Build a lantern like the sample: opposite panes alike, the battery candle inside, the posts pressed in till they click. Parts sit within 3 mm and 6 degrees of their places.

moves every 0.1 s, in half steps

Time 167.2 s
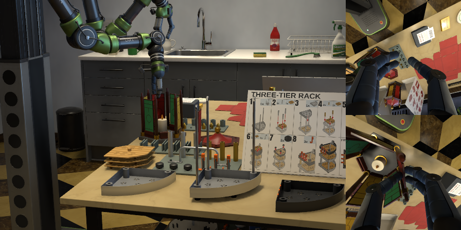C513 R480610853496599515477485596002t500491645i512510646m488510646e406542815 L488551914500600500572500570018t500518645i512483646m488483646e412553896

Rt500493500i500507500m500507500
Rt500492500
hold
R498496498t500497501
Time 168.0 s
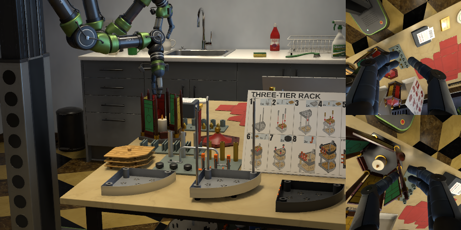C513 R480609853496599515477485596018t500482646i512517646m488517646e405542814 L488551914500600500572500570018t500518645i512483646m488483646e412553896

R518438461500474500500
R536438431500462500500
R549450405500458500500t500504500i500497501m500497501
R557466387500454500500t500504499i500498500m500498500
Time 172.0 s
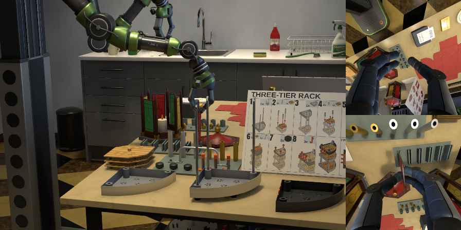C513 R522610777486599503404486523000t500492644i512507646m488507646e429530785 L488551914500600500572500570018t500518645i512483646m488483646e411553896

R498426498
R496440499
R498464498
hold
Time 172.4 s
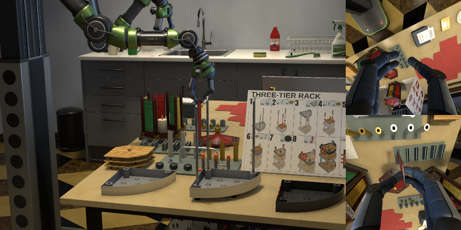C513 R522601777487599503404486523000t500492644i512507646m488507646e427532785 L488551914500600500572500570018t500518645i512483646m488483646e411553896

hold
hold
hold
R471494508500514500500
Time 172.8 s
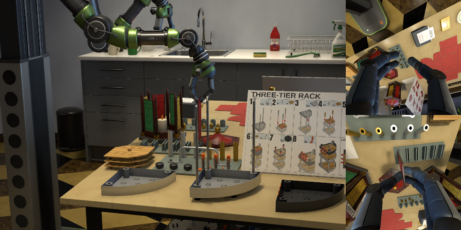C513 R522600777486599503404486523000t500492644i512507646m488507646e427532785 L488551914500600500572500570018t500518645i512483646m488483646e411553896

R445492518500530500500
R422492527500544500500
R417492532500548500500 L496498499
R416494537500550500500
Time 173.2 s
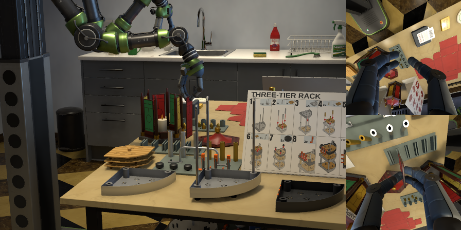C513 R511599781488599506411486544000t500492644i512507646m488507646e417539787 L488551914500600500572500570018t500518645i512483646m488483646e411553896

R421496540500550500500
R424498547500550500500
R430498554500550500500
R436498563500550500500
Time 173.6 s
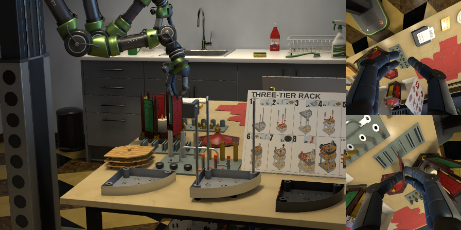C513 R499599789491599510428487568000t500492644i512507646m488507646e406545791 L488551914500600500572500570018t500518645i512483646m488483646e412553896

R443498570500550500500
R455498575498548500500
R462498580498548500500
R471496582500550500500
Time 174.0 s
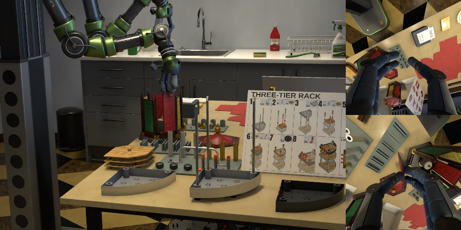C513 R493599800493599511446487583000t500492644i512507646m488507646e402547795 L488551914500600500572500570018t500518645i512483646m488483646e412553896

R475498583500550500500
R481498580500546500500
R483498571500540500500t500522488i500480490m500480490
R488502548500528500500
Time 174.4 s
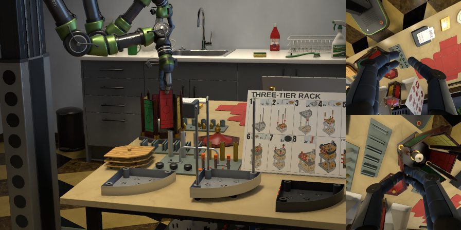C513 R489598815497599512472488595000t500492644i512507646m488507646e403546799 L488551914500600500572500570018t500518645i512483646m488483646e412553896

R491510524
R496512509
R498512500
R498508498
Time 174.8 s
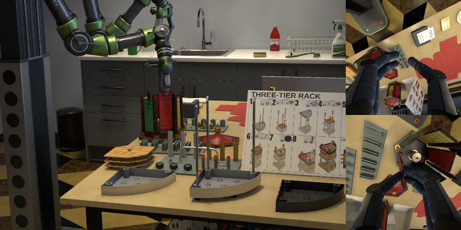C513 R489601817497599512476488596000t500492644i512507646m488507646e403546801 L488551914500600500572500570018t500518645i512483646m488483646e412553896

R498506498
hold
hold
R498500498
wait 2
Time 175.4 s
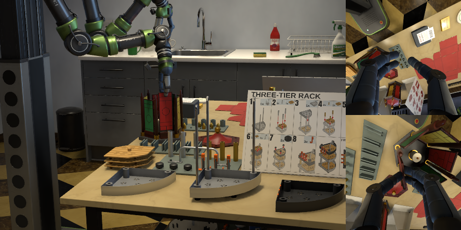C513 R489601817497599512476488596000t500492644i512507646m488507646e403546801 L488551914500600500572500570018t500518645i512483646m488483646e412553896

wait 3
R498502498
R498506498
R498512498
R498514498
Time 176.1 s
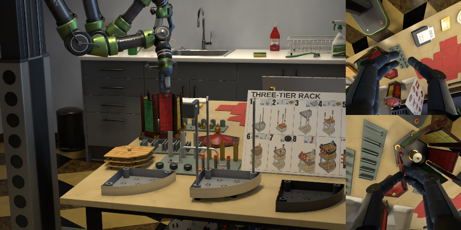C513 R489602817497599512476488596000t500492644i512507646m488507646e404546801 L488551914500600500572500570018t500518645i512483646m488483646e412553896

R498514498
R498512498502500500500
R497512497
R497514497
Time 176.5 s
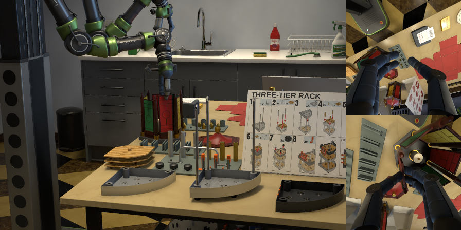C513 R489605817497599513476487596000t500492644i512507646m488507646e404546801 L488551914500600500572500570018t500518645i512483646m488483646e412553896

R497514497
R497514497
R499512496
R497514497
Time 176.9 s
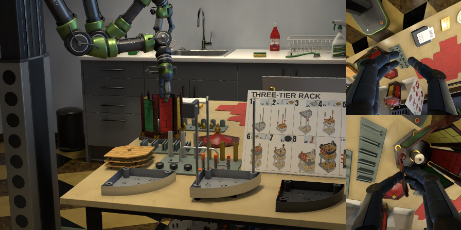C513 R489607816497599513476487596000t500492644i512507646m488507646e404546800 L488551914500600500572500570018t500518645i512483646m488483646e412553896

R498514498
R498514498
R498510498502500500500
hold
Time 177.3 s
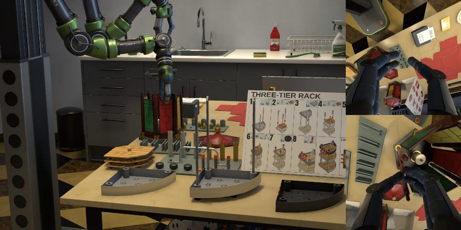C513 R489610816497599513476487596000t500492644i512507646m488507646e404546800 L488551914500600500572500570018t500518645i512483646m488483646e412553896

R498502498
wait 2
Rt500516492i500484492m500484492
R496498499t500506498i500495498m500495498 L501500494t500505500i500495500m500495500
Rt500499500i500501500m500501500 L515514466500502500500t500507500i500493500m500492500
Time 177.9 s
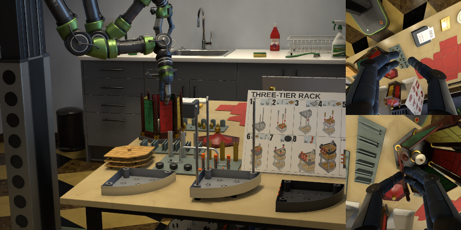C513 R489610816497599514476486596000t500492644i512507646m488507646e404546800 L488551914500600500572500570019t500518645i512483646m488483646e412553896

Rt500498500i500502500m500502500 L533528434500506500500
R498500498t500497500i500503500m500503500 L549540405500514502500
Rt500496500i500504500m500504500 L558546391500522502500
Rt500492500i500508500m500508500 L561550384498526500500
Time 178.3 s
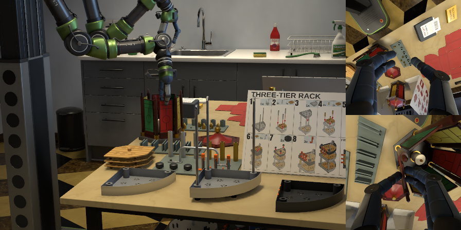C513 R489610816497599514476486596004t500489645i512510646m488510646e404546800 L494556904499600500575500566032t500525645i512476646m488476646e414553894

Rt500494500 L560550383498528500500
R498496498 L560550381498530500500
R498492498m500502500 L562548380498530500500
R498486498t500499501 L562550380496530501500
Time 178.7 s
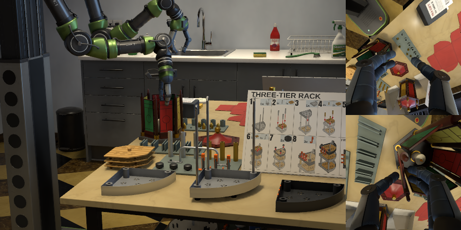C513 R489610816497599514476486596018t500482645i512517646m488517647e404546800 L506565883498600500586502552033t500525645i512476646m488475646e418552890

R495476497 L562548380496530501500
R489452486 L562548380498530500500
R479430470 L562548380498530500500
R463420443 L564548380498530500500
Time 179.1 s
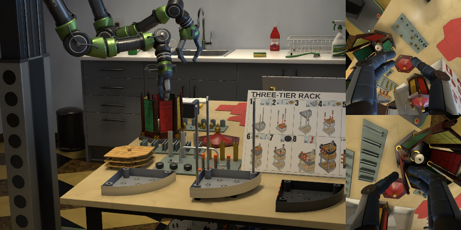C513 R488603814497599514476486596019t500482646i512518647m488517647e402547799 L517574863497600500593503537033t500525645i512476646m488475646e426549884

R450424419498502500500 L564546382498530500500
R440430403 L564546382498530500500
R436436395494502501500 L562548382498530500500
R434440394494500499500 L562550382498530500500
